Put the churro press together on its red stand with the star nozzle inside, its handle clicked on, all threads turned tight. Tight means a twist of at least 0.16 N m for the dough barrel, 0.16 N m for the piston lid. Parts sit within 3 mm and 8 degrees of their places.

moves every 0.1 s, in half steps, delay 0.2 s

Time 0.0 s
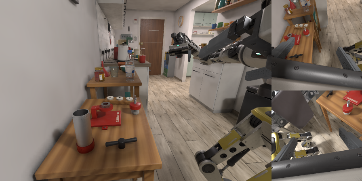C519 R561522436478562424410518540110e635521494 L549510321482545588592540499110e598542250

hold
R500494500 L500494500
R500480500e500480500 L500480500e500480500
R500464500e500464500 L500464500e500464500
R500454500e500454500 L500454500e500454500
R500456500e500456500 L500456500e500456500
R500460500e500458500 L500462500e503460501
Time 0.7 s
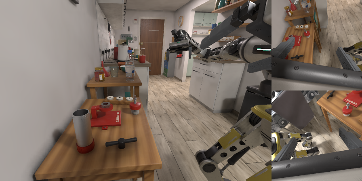C519 R561516436478562424410517540110e635517494 L549505321482545587592540499110e598537250

R500476500e502472499 L500476500e503474503
Re502492499
hold
hold
hold
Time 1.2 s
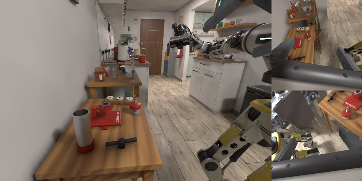C519 R561510436478562424410518540110e635508494 L549498321482545587592540499110e598529250

R500498500
B501500504
B506500517
B512500535
B517501550
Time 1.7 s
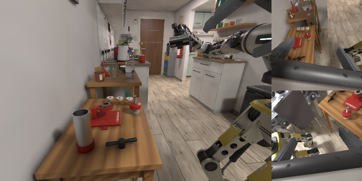C519 R560509435479562424410517539110e634509494 L549498320481545587592540500110e598529250

R497502497 L499500498 B519501558
L501500497 B518501557
B515501547
B510500530
R501498502 B504500512
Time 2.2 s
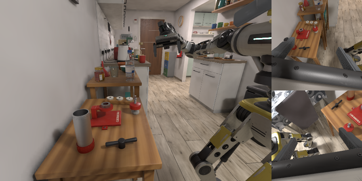C519 R539510418494562422404518522110e603508491 L550498303465545582590540517110e611529244

R501498504 L501498504 B500500502
B500500501
B501500504
B502500506
B502500508
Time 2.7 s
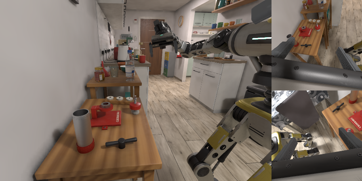C519 R536509415497562421403517518110e594508489 L551498300461545581589540521110e615529243

L500500500 B503500509
B504500511
R500500500 B504500512
B505500514
B505500515
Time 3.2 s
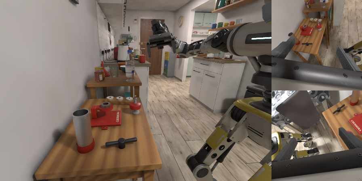C519 R533509412499562421403518515110e589508487 L551498297459545580589540523110e618529242

B505500515
B505500516
B505500517
B506500517
B506500517
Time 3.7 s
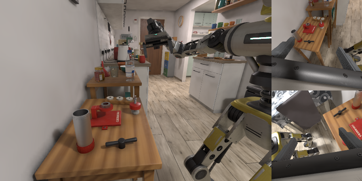C519 R527509405504562421402518509110e579508485 L553498292454545577587540529110e622529241

B506501518
B506501518
B506500518
B505500517
B505500517
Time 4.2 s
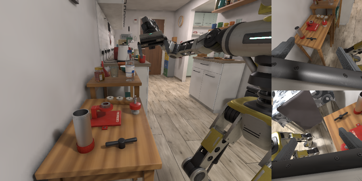C519 R522509397509562422402518502110e568508480 L554498286449545574585540534110e627529240

B505500516
B505500515
B505500514
B504500513
B504500511
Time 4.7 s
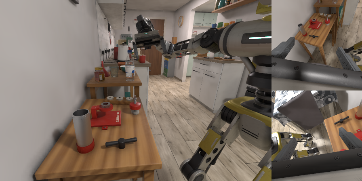C519 R517509391513562423402518497110e559508476 L556498282445545571583540539110e632529240

L500500500 B503500510
B503500509
B502500507
B502500505
B501500504
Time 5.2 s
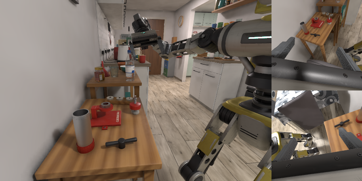C519 R514509386517562423402518493110e552508472 L558498278442545568581540543110e635529240

hold
hold
B501500501
hold
B501500503
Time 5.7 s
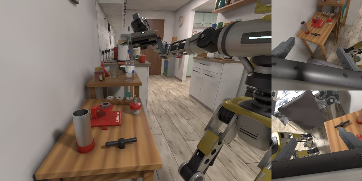C519 R514509385518562423402518492110e550508471 L558498278442545568581540543110e636529240

B501500503
B501500504
B501500504
B502500506
B502500506
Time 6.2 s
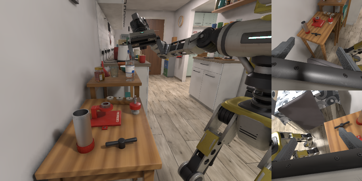C519 R513509383518562424402518491110e549508470 L559498277441545567580540544110e637529239

B502500507
B502500507
B503500507
B503500508
B503500508
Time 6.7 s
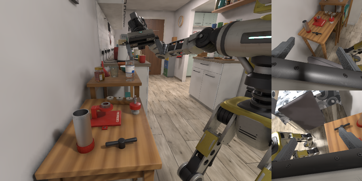C519 R511509380520562424402518488110e545508468 L560498275439545566579540546110e639529240

B502500509
B503500509
B503500509
B503500509
B503500509
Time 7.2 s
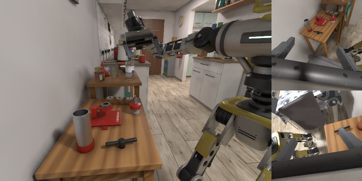C519 R509509376523562425403517485110e541508465 L561498272437545564578540549110e641529240

B503500509
B503500508
B502500508
B502500508
B502500508
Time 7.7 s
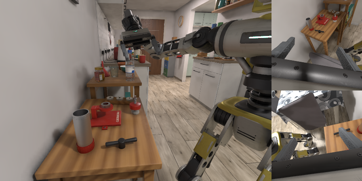C519 R507509372525562425403518482110e536508462 L562498270435545562576540551110e643529240

B500500499
hold
hold
hold
hold
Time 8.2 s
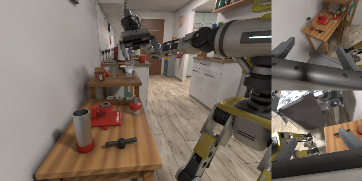C519 R507509371526562426403517481110e534508461 L563498270435545561576540552110e644529240

hold
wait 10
B499500498
B498500494
B497500491
B497500492
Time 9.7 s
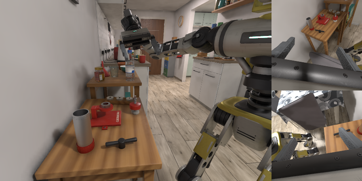C519 R507509371526562426403518481110e535508461 L563498270435545561576540552110e644529240

R500502500500500500496 B500500501
R492516514510510494500
R484534530524524489494 L501500497
R477548552532538483500 L502500499
R473558564536548482495 L501500502
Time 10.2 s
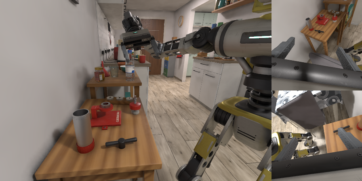C519 R507511374524563426403519486106e537508463 L562498270435545562576540551110e643529240

R470564567538554483500
R470564567539558485494 L498500501
R471564569535560486500
R471564569532560490495
R468562568529562493500
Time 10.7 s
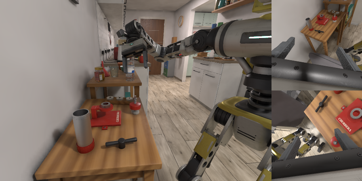C519 R499527392504584446415531542089e543513465 L562498270436545562576540551110e643529240

R468560568528562496494
R471560569525564499500
R471560569523564504495
R471558569522566507500
R469558570519566510494
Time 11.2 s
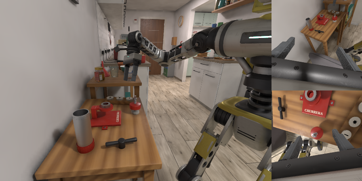C519 R492542408486594470450520584078e550521466 L562498270436545562576540551110e643529240

R469558570516566513500
R471556569515564516497
R474550561513558517500
R479542551509548518500
R487524533505530513500
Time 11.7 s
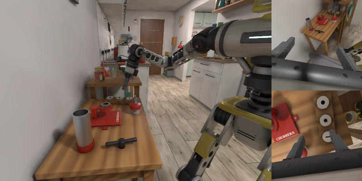C519 R483559429466594503512502599064e559528466 L562498270436545562576540551110e643529240

R496510512
hold
hold
R488522502
R479544506502500499500
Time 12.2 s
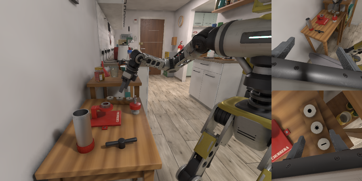C519 R481564434461591512530500595064e562531465 L562498270436545562576540551110e643529240

R475556507
R475554507500500500500
R481542507
R489526504
R494512502
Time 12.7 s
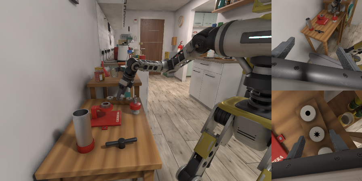C519 R476576436461591513530499595064e560532464 L562498270435545562576540551110e643529240

R498504501
hold
R500500500500500500472
hold
hold
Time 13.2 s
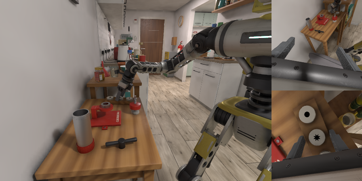C519 R475578436461591513530500595064e559533464 L562498270436545562576540551110e643529240

hold
hold
R500500500500500500495
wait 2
R500480500
R500462494
R500450466500492500500
R498446432499482498500
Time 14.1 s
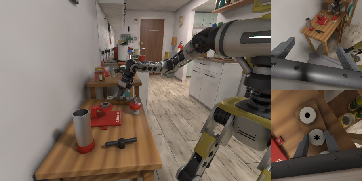C519 R475577436461591513530500595041e559533464 L562498270436545562576540551110e643529240

R496450407499474498500
R495456397499472498500
R496460394500472500500
R498460394498472501500
R498460394498472501500
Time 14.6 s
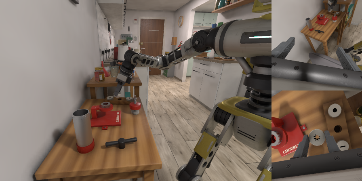C519 R474563415461592506512499599041e548527463 L562498270435545562576540551110e643529240

R495462399498472501500
R496468418498478501500
R497478443498484501500
R499488470
hold
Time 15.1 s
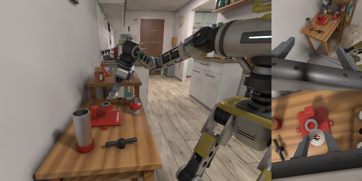C519 R473553391460591496489500599041e533528451 L562498270436545562576540551110e643529240

hold
hold
R485506499
R469514497
R459522494
R459526494
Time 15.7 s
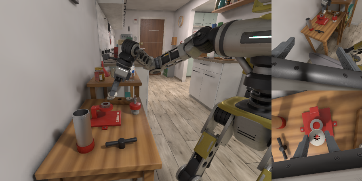C519 R472553388460591495487500599041e530529448 L563498270435545562576540551110e643529240

R473528497
R489530500
R498530501
R502528499
R502516499
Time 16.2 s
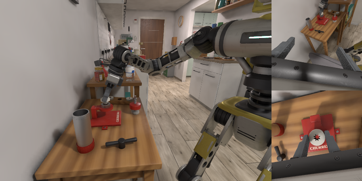C519 R464559387460591495487500599041e529532444 L562498270436545562576540551110e643529240

hold
R500502500
hold
R500502500500500500523
hold
hold
